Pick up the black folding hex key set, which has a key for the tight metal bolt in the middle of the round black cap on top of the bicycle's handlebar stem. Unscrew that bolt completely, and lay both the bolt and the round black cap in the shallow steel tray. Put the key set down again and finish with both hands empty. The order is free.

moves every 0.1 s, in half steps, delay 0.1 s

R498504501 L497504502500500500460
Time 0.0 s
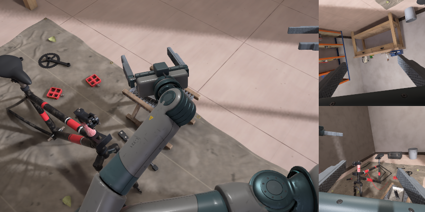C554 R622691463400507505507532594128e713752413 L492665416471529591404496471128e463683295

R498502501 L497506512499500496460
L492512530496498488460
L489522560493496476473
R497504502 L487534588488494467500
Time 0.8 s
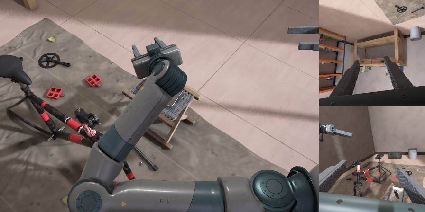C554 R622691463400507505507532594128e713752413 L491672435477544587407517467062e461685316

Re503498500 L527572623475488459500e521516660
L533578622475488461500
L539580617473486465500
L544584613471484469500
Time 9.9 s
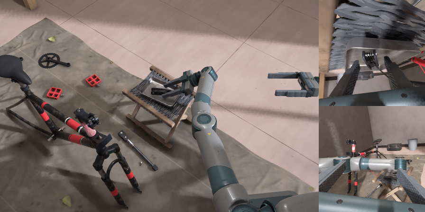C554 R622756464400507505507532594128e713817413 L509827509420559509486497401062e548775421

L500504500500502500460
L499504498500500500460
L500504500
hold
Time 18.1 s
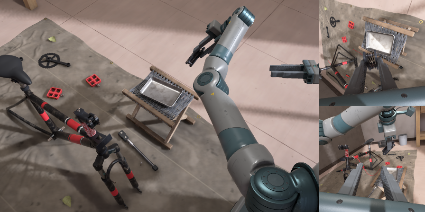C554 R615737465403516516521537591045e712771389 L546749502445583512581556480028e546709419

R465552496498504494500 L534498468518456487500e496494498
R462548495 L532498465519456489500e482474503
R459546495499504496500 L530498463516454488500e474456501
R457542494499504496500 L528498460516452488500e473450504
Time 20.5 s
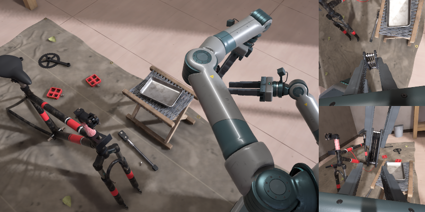C554 R575756458406526523531533589045e684778384 L565745466459589482531533589028e533683418

R498504501
hold
hold
hold
R497506502
R497508502
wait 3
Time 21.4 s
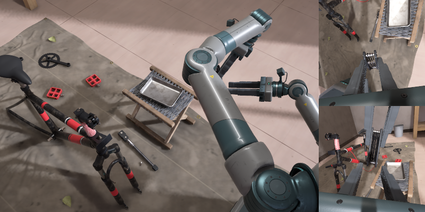C554 R575756458406526523531533589045e684778384 L565745466459589482531533589028e533683418

hold
R481508504 L497502502
R461512508 L495500503e503486500
R447516511 Le502480499
R446516514
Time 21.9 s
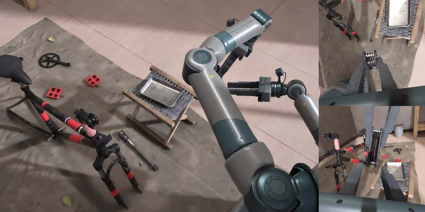C554 R572757459406526523531533589045e682778384 L565745466458589482531533589028e533683418

R455516510
R469512508
R483508504502502499500
hold
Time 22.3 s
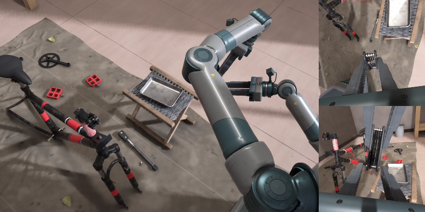C554 R565759460406526523531533589045e677777385 L564744466459589482531533589028e533681418

hold
R498504501500500500460
R498504501500500500460
R497504500500500500472
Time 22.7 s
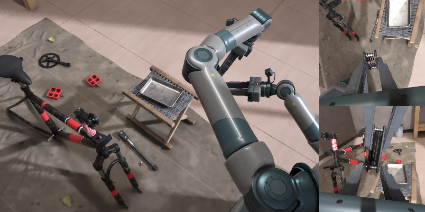C554 R564759461406526524532533589028e676777385 L564744466458589482531533589028e533681418

hold
L498504501502500499510
hold
hold
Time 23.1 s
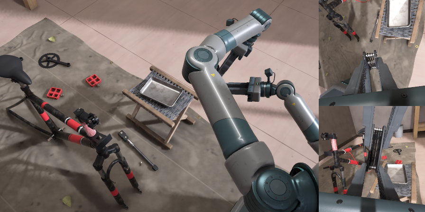C554 R564759460406526524532533589028e676777385 L564744466458589482531533589038e533681418

R500502503
L498504501499498498500
L500512497495496489500e492498496
L501522494491492477500e483494493
L503530490490488468500e472492488
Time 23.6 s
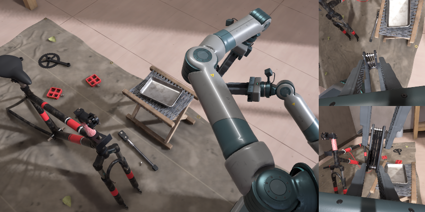C554 R564759461406526524532533589028e676777385 L564745466460590481531533589038e532681418

L502532489489486464500e465494486
L503532488489486464500e465504486
L503530490489486464500
L505532489488486462500
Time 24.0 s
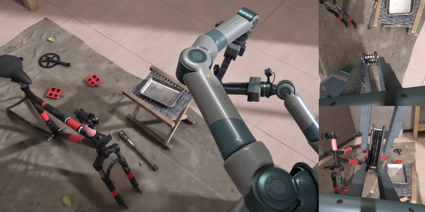C554 R564759461406526524532532589028e676776385 L565749464478594473531533589038e527680416

L503530490489486464500
L503526490490490468500
L501520494493492476500
L502514496494496485500
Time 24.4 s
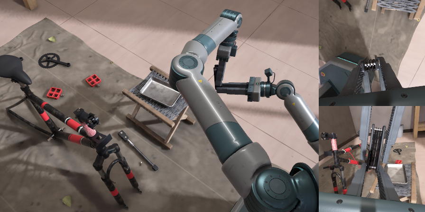C554 R564759461406526524532533589028e676777385 L565753462498594466531532589038e521685414

L499508498497496492500
hold
L498504501499500498462
hold
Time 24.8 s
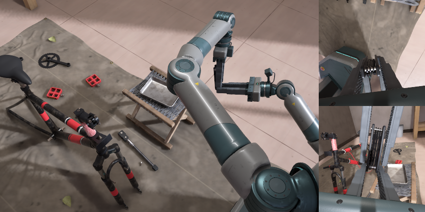C554 R564759461406526524532533589028e676777385 L566754462505593464531533589038e520687413

L498504501500500500500
hold
R498502501500500500517
hold
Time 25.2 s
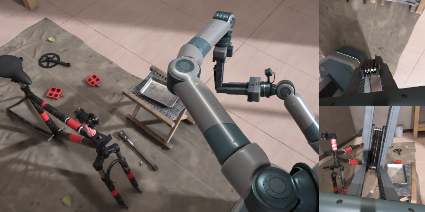C554 R564759461406526524532532589028e676777385 L566754462505593464531533589028e520688413

hold
hold
R503504498
R525498494
R547488491
